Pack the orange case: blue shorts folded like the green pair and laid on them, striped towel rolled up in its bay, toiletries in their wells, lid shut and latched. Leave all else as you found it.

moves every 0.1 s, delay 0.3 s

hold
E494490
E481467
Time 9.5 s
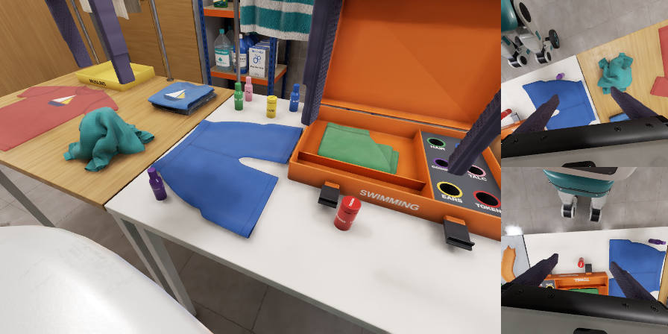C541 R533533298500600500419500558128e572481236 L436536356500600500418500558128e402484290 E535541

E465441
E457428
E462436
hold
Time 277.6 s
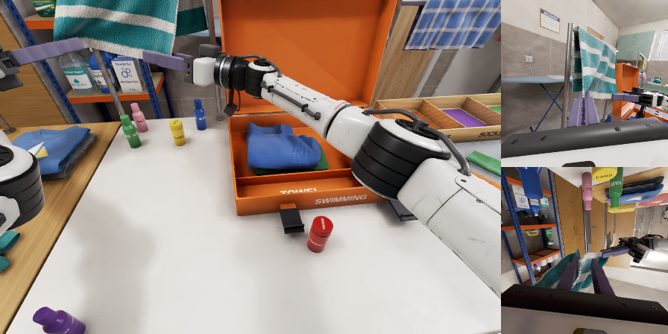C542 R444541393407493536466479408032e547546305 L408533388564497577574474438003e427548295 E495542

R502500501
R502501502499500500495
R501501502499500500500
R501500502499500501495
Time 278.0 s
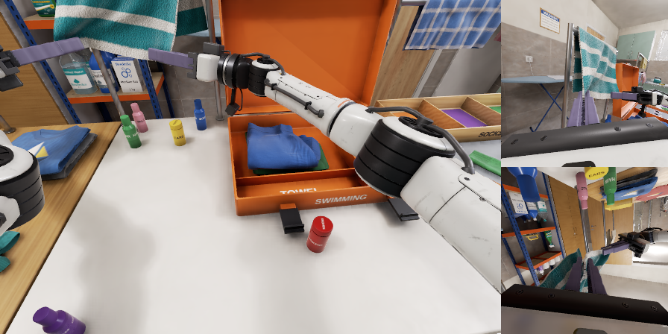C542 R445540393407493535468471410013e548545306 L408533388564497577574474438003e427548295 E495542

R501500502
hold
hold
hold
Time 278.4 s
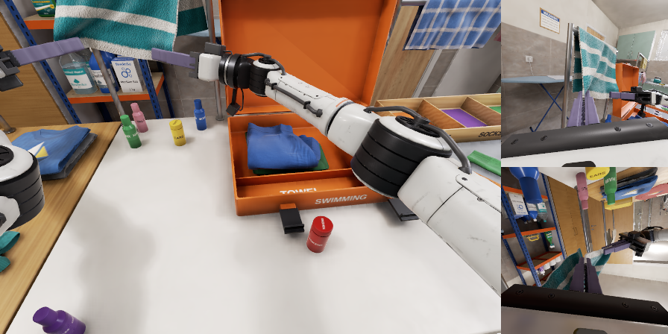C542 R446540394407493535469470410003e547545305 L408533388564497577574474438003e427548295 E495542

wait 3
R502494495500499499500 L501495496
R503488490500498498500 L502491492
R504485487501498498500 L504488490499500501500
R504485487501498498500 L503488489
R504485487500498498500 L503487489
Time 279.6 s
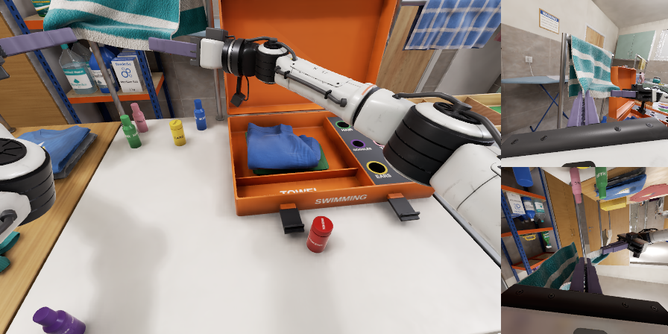C542 R448533388405496532470471409003e558541307 L410527383564498577574474438003e432546296 E495542

R505482488501498498500 L504485489500501501500e506490501
R505481487501498499500 L504484489500502501500
R505479487501497499500 L505483488500502501500
R505478487502497500500 L506481488501502501500
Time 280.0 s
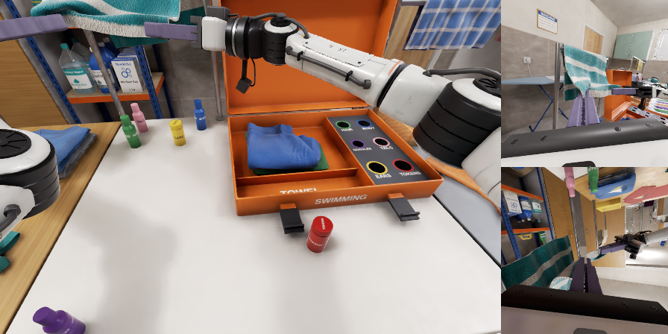C542 R450525382404499529472474408003e564534307 L412521378564499577574474438003e434543296 E495542

R506476487502498500500 L506480488501502501500
R506476488501498500500 L506480487501502501500e501494500
R506475488501497499500 L505480487501502501500e496504500
R506476487502497499500 L506480487501502501500
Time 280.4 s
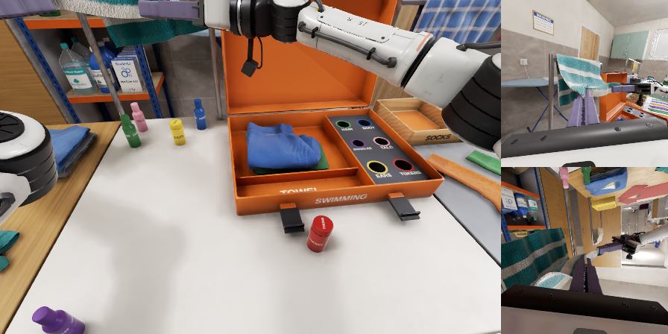C542 R452515377403500526475476406003e570527306 L414513372566500575573475436003e435538297 E495542

R506477486502497500500e504493499 L506480487501502501500e490509499
R507477486501497500500e508488496 L507479487502502501500e486513498
R506479487501497500500e508483495 L506482487502502501500e488508499
R505480486503498500500e507486495 L506481485503503501500e489503498
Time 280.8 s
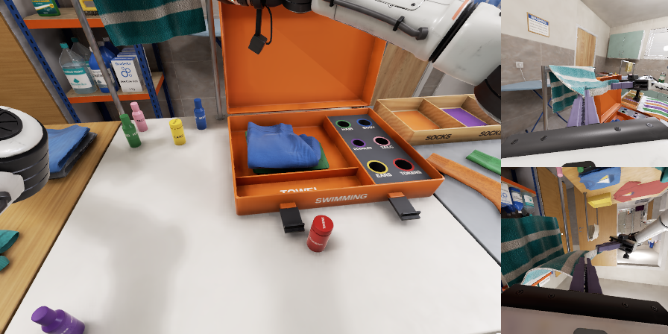C542 R455506372403500523477477405003e573520304 L416505367568501573571477434003e435537296 E495542

R506482486503498499500e507491495 L506483486502504502500e488502497
R506481486503498499500e507490495 L506483486502504502500e488500498
R506481485503498500500 L506482485503503502500e489498498
R506483484503498500500 L506483485503503502500e490497498
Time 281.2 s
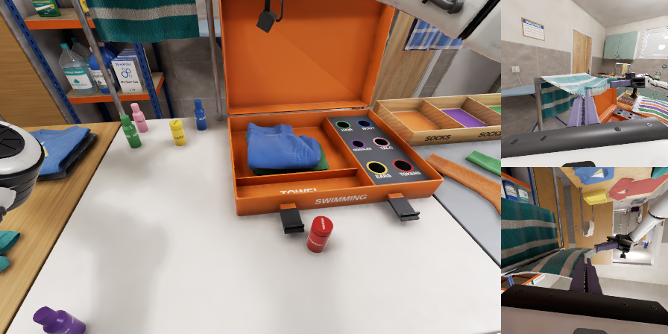C542 R458495365402500520481480404003e577515302 L420495360570500571570480431003e429541296 E495542

R505483485504497499500 L505483485503504502500e488497497
R505484485504497499500 L505483484503504502500e488496497
R506484485503498500500 L505484485503503502500e492495498
R506484484503498500500 L506484485503503502500e492495498
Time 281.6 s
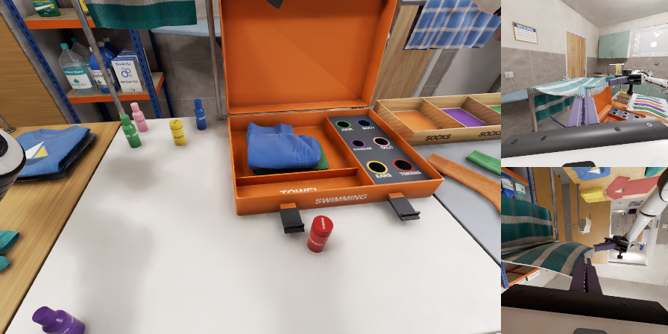C542 R461487359402500517483484403003e581510300 L422488354574501568567485427003e424540295 E495542

R505486484503498500500 L505485485503504501500e491496498
R503492490 L503491490e493498498
R501498497501499500500 Le498500500
L500501501500500500500
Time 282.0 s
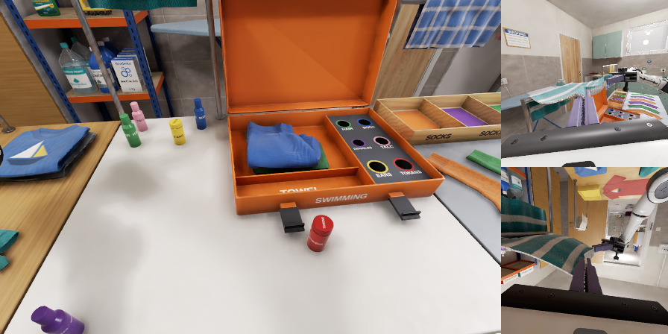C542 R463479352401500514486490402003e583506297 L425480347577501564564490424003e419537294 E495542

hold
hold
hold
hold
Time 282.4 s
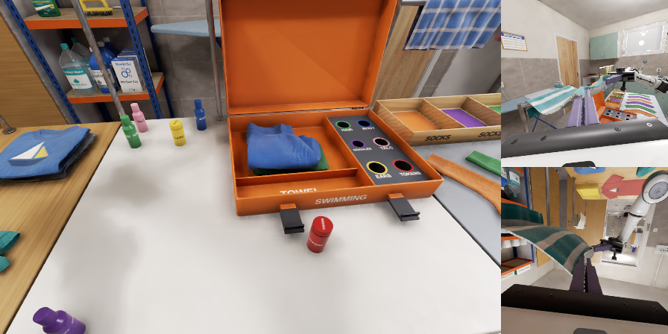C542 R464478349401500513487491401003e585506296 L426478345578500562562491422003e418538293 E495542

hold
hold
R501497495501499499500 L501496494501502501500
R503494489503499499500 L503493489502504502500e494495498
R504492487504499500500 L503492487503504502500e491498497
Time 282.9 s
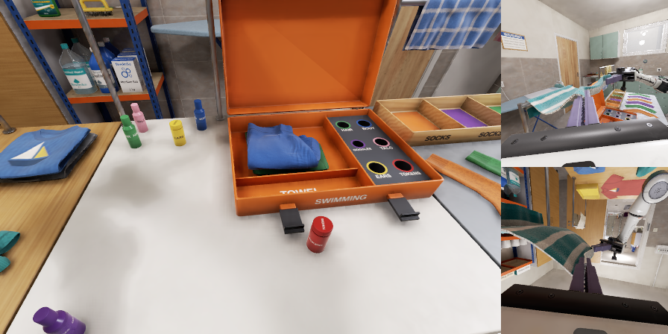C542 R464478349401500513487491401003e585506296 L425478345578500562562491422003e418538293 E495542

R503493487503498500500 L503493487503504502500e491498497
R503494487503497500500 L503494487502504502500e490499496
R503495487503498500500 L503495488502505501500e492498497
R503495489503498500500 L502495488503505501500e492498497
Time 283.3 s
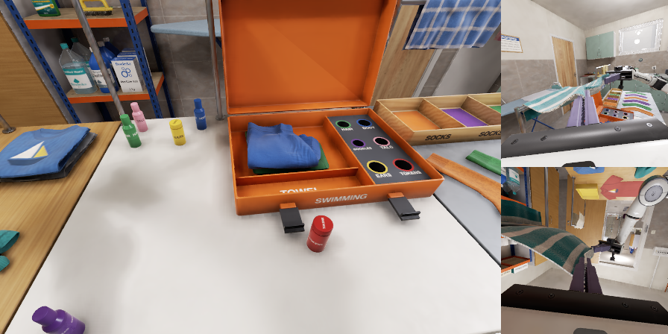C542 R465476346401500512488495401003e587504295 L426476341581500559559494419003e416536292 E495542

R502496488503498499500 L503496487503504502500e492499497
R502498487503498499500 L502498488503504502500e493501497
R503498487504498500500 L502498487503506501500e494502497
R503498487504497500500 L502499487503506501500e493501497
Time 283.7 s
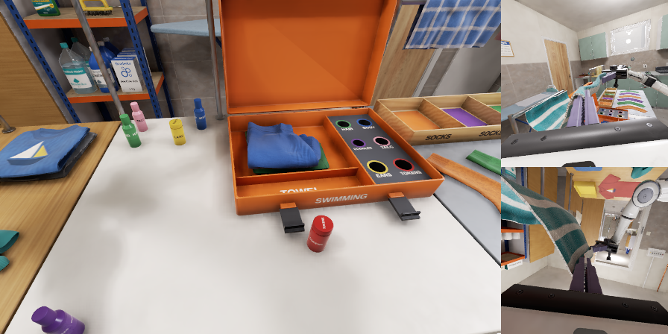C542 R466473340400500509491499400003e589503294 L428473335584500554554499416003e412535291 E495542

R502498488504497500500 L502499488503506502500e495501497
R502499488504497500500 L502498487504506502500e494499497
R502499488504498500500 L502498487504506501500e493500497
R502499488503498500500 L502499488503506501500e494501497
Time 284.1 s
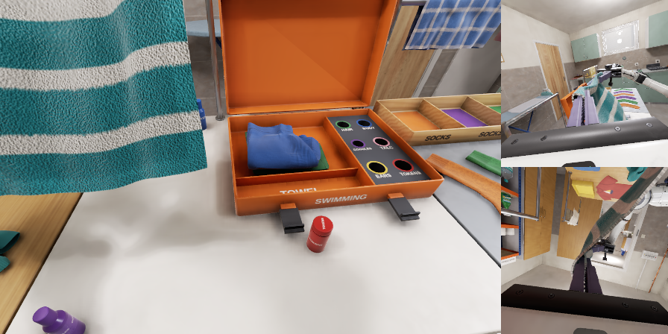C542 R467472334400500506494504400003e591503293 L429472330588500548548503412003e409536290 E495542

R502499487504497500500 L502499488503506502500e496501497
R502500488504497500500 L502500489504505502500e494500497
R502500490504498500500 L501500489504505502500e495501497
R502499489505498500500 L501499489504506501500e496499498
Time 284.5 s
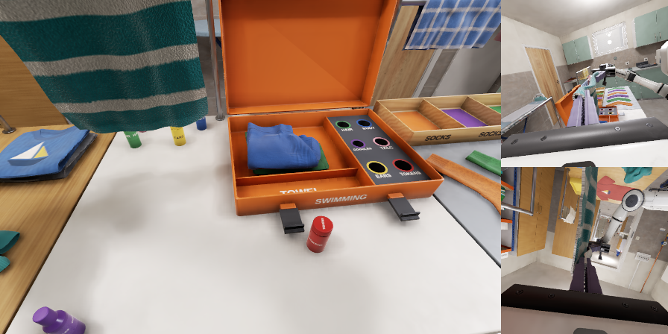C542 R468472329400500502498509400003e594504292 L429472324592499540539509409003e406536288 E495542

R502500489505497500500 L502500490505506501500e496501498
R502502491505497500500 L502502491505506501500e498502499
R501502491505497500500 L501502491505506501500e498501499
R502501490506498500500 L501501490505506501500e496501498
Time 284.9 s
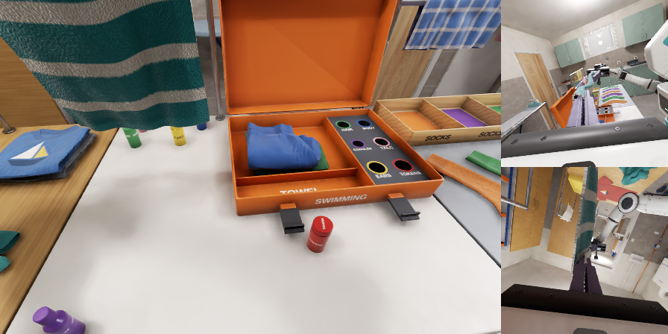C542 R469472324400500499501516401003e595505291 L430472319595500532532515406003e404536287 E495542

R502502490506498501500 L501502490506505502500e496501498
R501503492506497501500 L502503491506505502500e497503498
R502503493505497500500 L502503492505506501500e496503498
R502503492505498500500 L501503493505506501500e497502499
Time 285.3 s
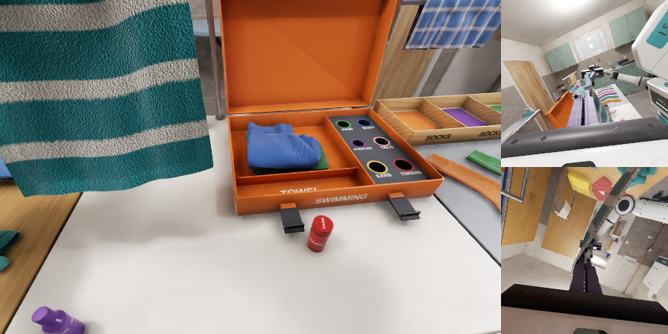C542 R470472320400500495505522403003e596506291 L431472316597499525524522406003e403536286 E495542

R501503492506498500500 L501503493505505501500e497502498
L501502496503503501500
R500501499
L500500499
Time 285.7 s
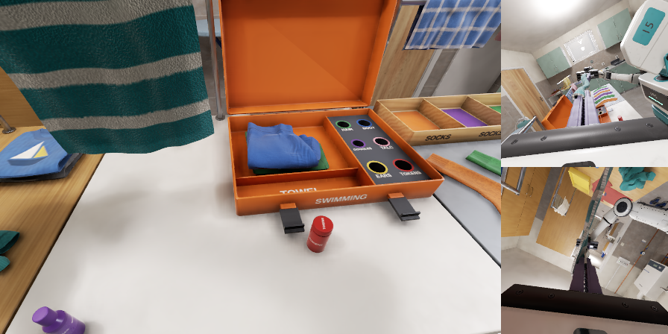C542 R471473316400500492508531405003e598508292 L431473311599500515515532406003e401538285 E495542

hold
hold
hold
hold
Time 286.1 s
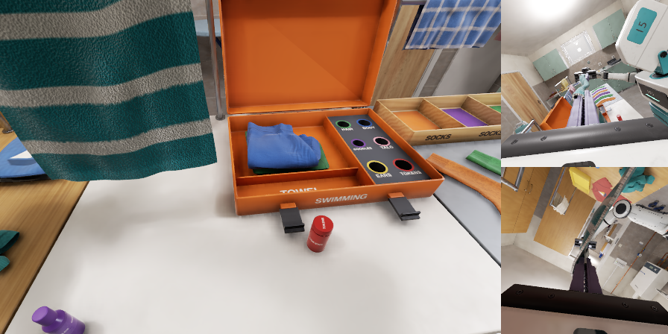C542 R471474315400500490509534406003e598509292 L432474310599500513512534407003e401538285 E495542

hold
hold
hold
hold
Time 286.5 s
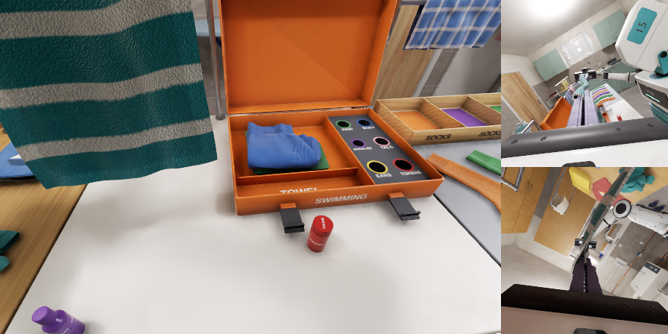C542 R471474315400500490509534406003e598509292 L432474310599500513512534407003e401538285 E495542

hold
hold
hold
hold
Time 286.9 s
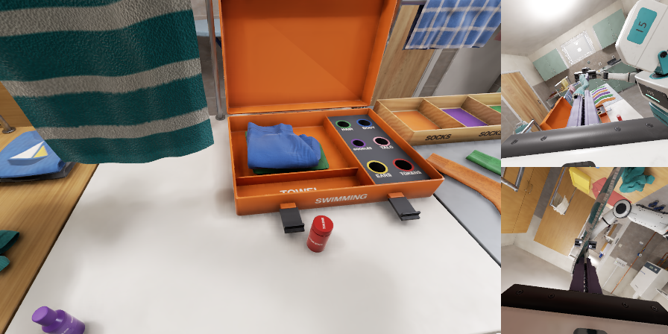C542 R471474315400500490509534406003e598509292 L432474310599500513512534407003e401538285 E495542

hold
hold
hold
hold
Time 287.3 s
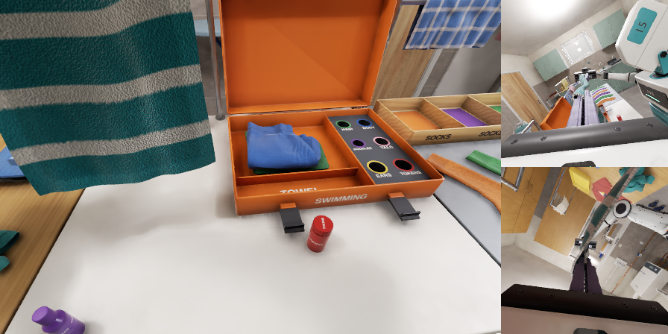C542 R471474315400500490509534406003e598509292 L432474310599500513512534407003e401538285 E495542

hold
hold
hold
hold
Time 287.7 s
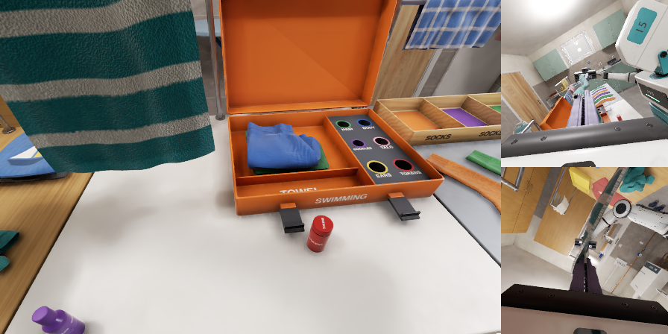C542 R471474315400500490509534406003e598509292 L432474310599500513512534407003e401538285 E495542

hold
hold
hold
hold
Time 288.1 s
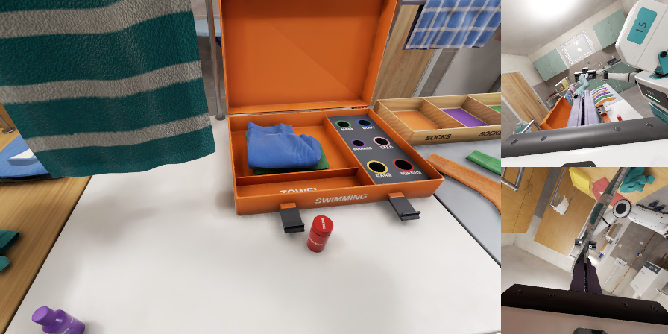C542 R471474315400500490509534406003e598509292 L432474310599500513512534407003e401538285 E495542

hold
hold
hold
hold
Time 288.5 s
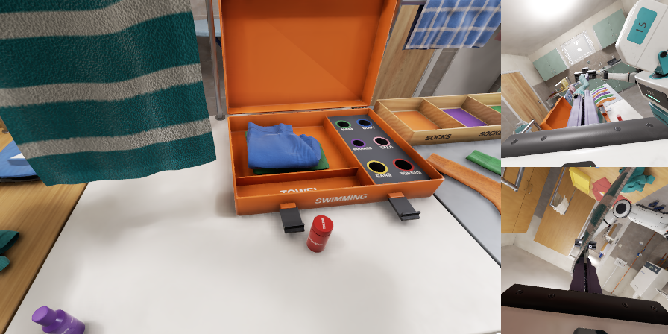C542 R471474315400500490509534406003e598509292 L432474310599500513512534407003e401538285 E495542

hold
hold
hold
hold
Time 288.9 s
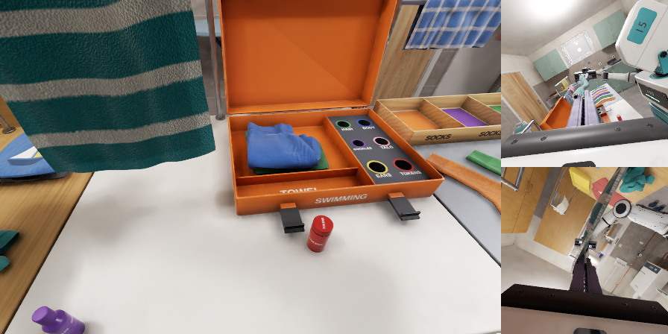C542 R471474315400500490509534406003e598509292 L432474310599500513512534407003e401538285 E495542

Re501499501 L500501500e500501500
R500501500e502497501 Le500501500
Re503496501 Le500500500
Re504495501 Le501500500
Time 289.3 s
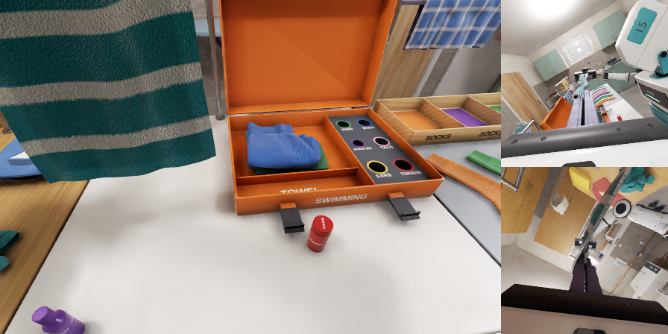C542 R471474315400500490509534406003e598509292 L432474310599500513512534407003e401538285 E495542

Re504493502 Le501499499
Re505493502 Le500499498
Re505492501 Le500499498
Re504492501 Le501499497
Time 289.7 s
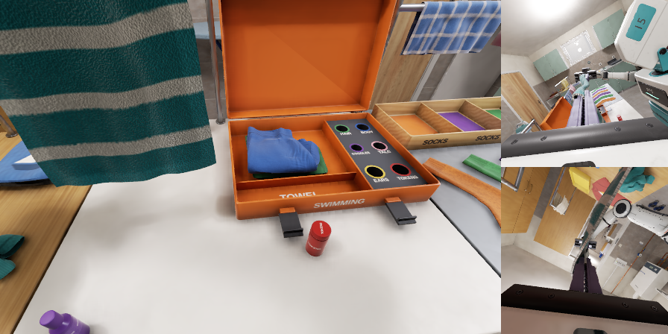C542 R471478315400500490509534406003e599511292 L432478310599500513513534407003e401542285 E495542

Re504492501 Le501498497
Re504492501 Le501498497
R500500500e503493501 Le501498497
Re502494501 L500500500e501498497
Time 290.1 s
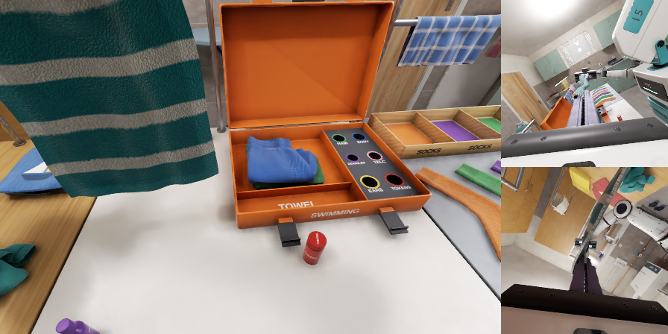C542 R471487315400500490509534406003e601516293 L432487310599500513513534407003e401551284 E495542

Re502495501 Le500498497
R500499500 L500499500
Re500498500 Le500498499
hold
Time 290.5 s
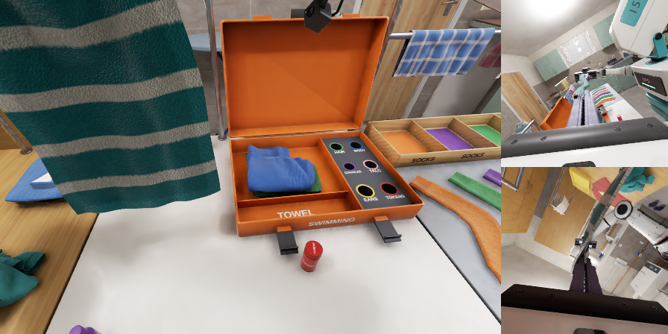C542 R471494315400500490509534406003e602520293 L432494310599500513512534407003e401557282 E495542

hold
hold
hold
hold
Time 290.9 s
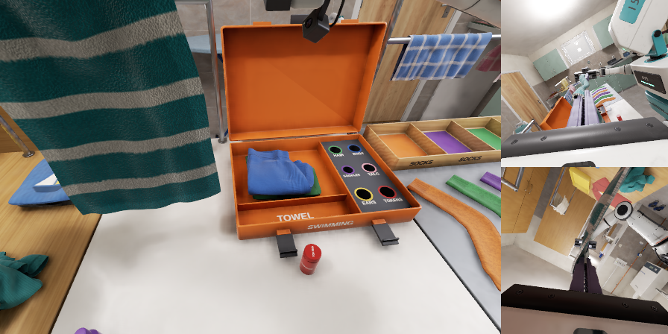C542 R471497315400500490509534406003e603522294 L432497310599500513512534407003e401559282 E495542

hold
hold
hold
hold
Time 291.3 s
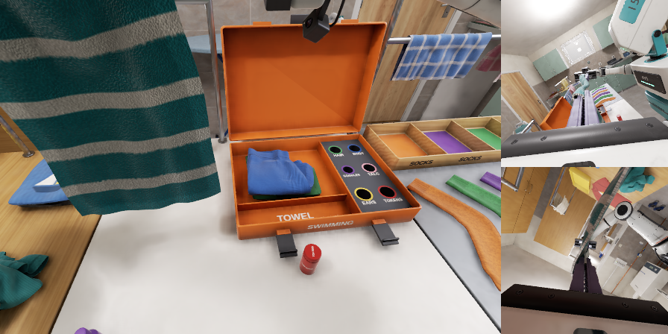C542 R471497315400500490509534406003e603522294 L432497310599500513512534407003e401559282 E495542

hold
Le493501495
Le481505485
Le473506477
Le472503475
L500500499e473500474
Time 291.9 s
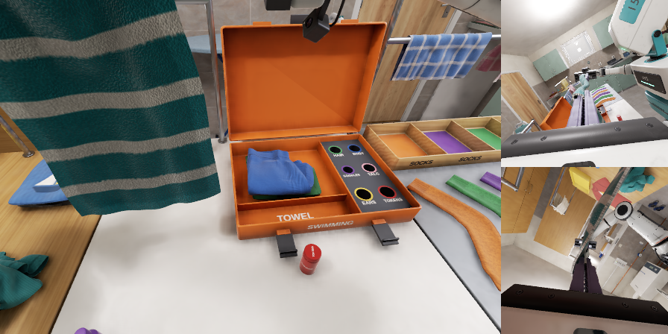C542 R471497315400500490509534406003e603522293 L432496310599500513512534407003e400560281 E495542

Le474497474
Le475493474
Le477491474
Le480490476
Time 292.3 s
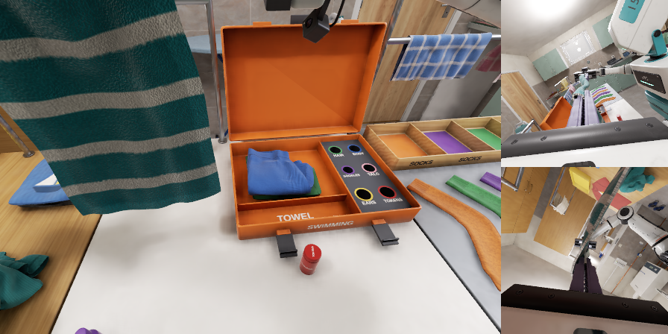C542 R471497315400500490509534406003e603522294 L432497310599500513512534407003e388561270 E495542

hold
hold
hold
hold
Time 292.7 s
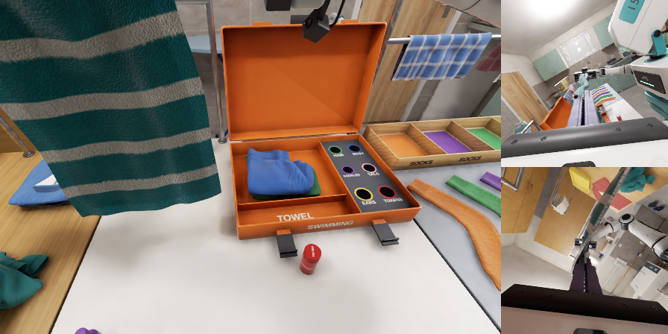C542 R471496315400500490509534406003e603522294 L432497310599500513512534407003e378557259 E495542

hold
hold
hold
hold
hold
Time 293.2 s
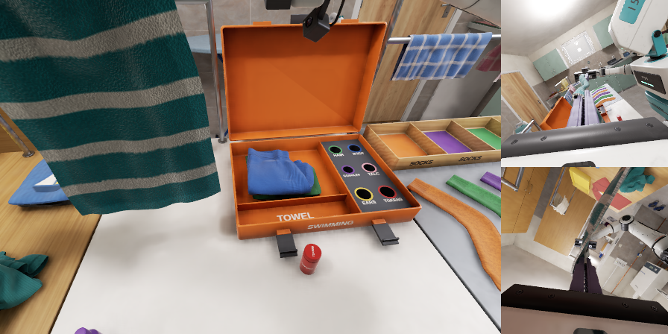C542 R471496315400500490509534406003e603522294 L432496310599500513512534407003e377557258 E495542

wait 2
R501503499508500501500 L500503499508500501500
R502506498516499502500 L500506499517500502500
R502508498519499502500 L501508499519501502500
R501508499519500502500 L501508498518501503500
R501508499519500503500 L501508498519501503500
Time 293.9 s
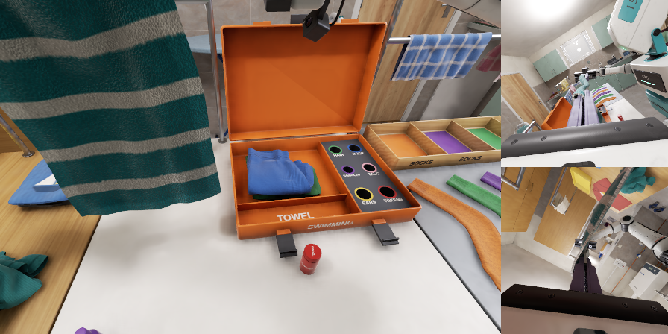C542 R471497315400500490509536407003e603522294 L432497310599500513512536407003e377557258 E495542

R502507498519499503500 L501507498519501502500
R502507498519499502500 L501507498518500502500
R502507498519500502500 L501507498519500503500
R501507497519500502500 L501507498519501503500
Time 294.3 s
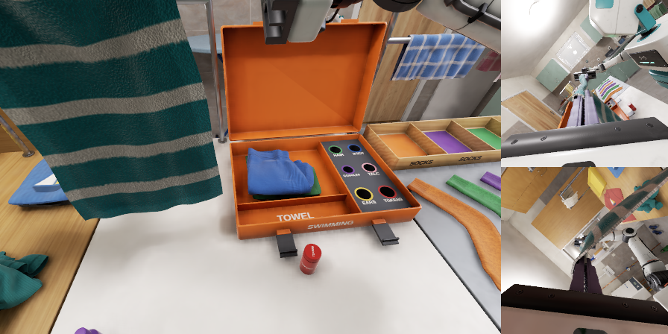C542 R471500314401500490508564423003e603528294 L432500309599500512510564424003e380561260 E495542

R501507498518500502500 L501507498518501502500
R501507498518499502500 L500507498518500502500
R501507498519499502500 L500507498519500503500
R501507498518500502500 L501507498518500503500
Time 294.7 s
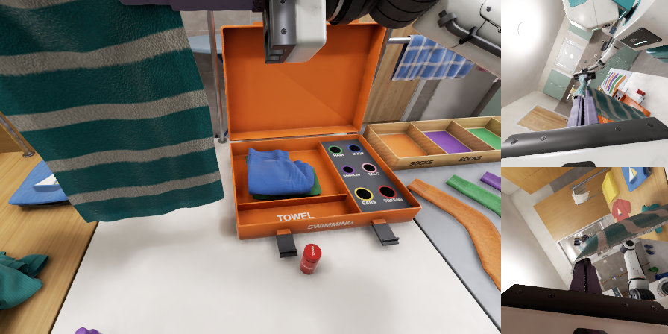C542 R472503313401499489506581442003e604533295 L432503309599500512507581442003e382565261 E495542

R502507498517500502500 L501507498517500502500
R502506498517500502500 L501506498517501502500
R501506498518500502500 L501506498518501502500
R501506498518500502500 L501507498518500502500
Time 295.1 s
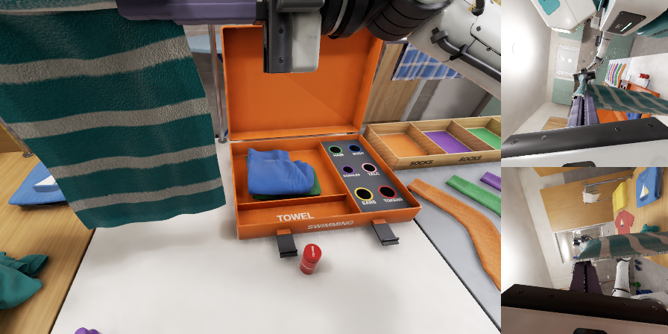C542 R473507312401500488503596471003e603537295 L433507308599500512503595470003e385569262 E495542

R501506498517500502500 L501507497517500502500
R501507498517500502500 L500506497517500502500
R501507497517500502500 L500506498517500502500e501505496
R501506497517500502500 L501506498517500502500e497504492
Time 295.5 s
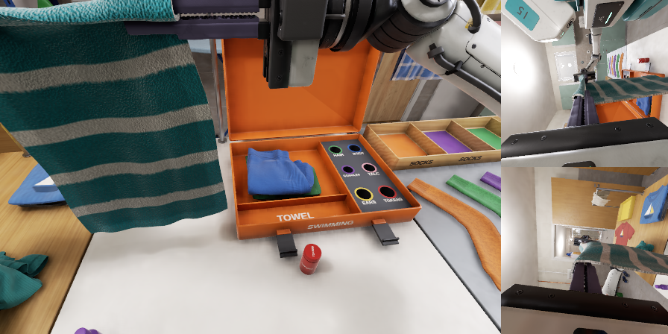C542 R473510311401500488500600498003e604542295 L433510307599500511500600497003e388572263 E495542

R501506498518500502500 L501506497518500502500e500505495
R501506498518500502500 L501506497518500502500
R501506498517500502500 L501506498517500502500e502505498
R501506497517500502500 L501506498517500502500e497504494
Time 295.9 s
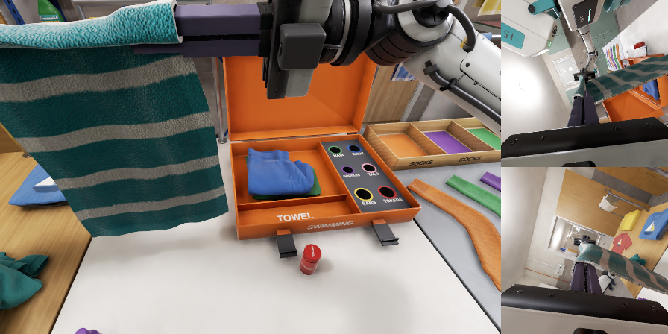C542 R474513310401500489497597524003e604546294 L433513306599500511497597524003e389575262 E495542

R501505497518500502500 L500506497517500502500e500505496
R501506498517500502500 L500506497517500502500e505506500
R501506498517500502500 L501506497518500502500e502505497
R501506497518500502500 L501506497518500502500e498504493
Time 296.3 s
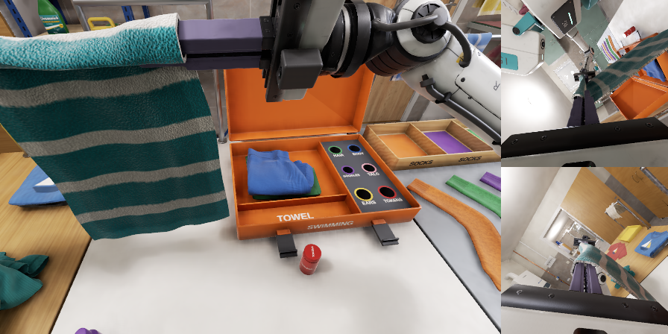C542 R474516309401500489495587549003e603550294 L434515305599500511495587549003e389577260 E495542

R501505497516500502500 L501505497516500502500e500503496
R501503498510500501500 L500503499510500502500
L500501500
R500500500
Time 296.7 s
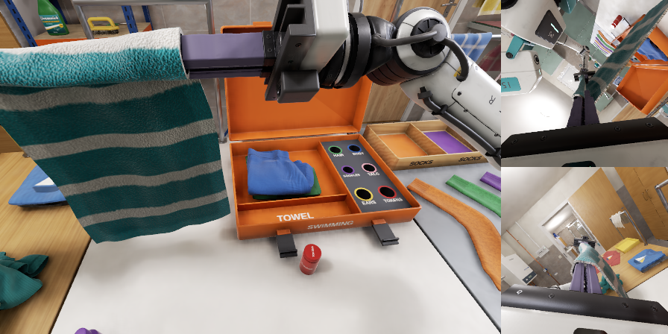C542 R474518308401500489493573568003e603554293 L434518304599500511493573568003e390580259 E495542

hold
hold
hold
hold
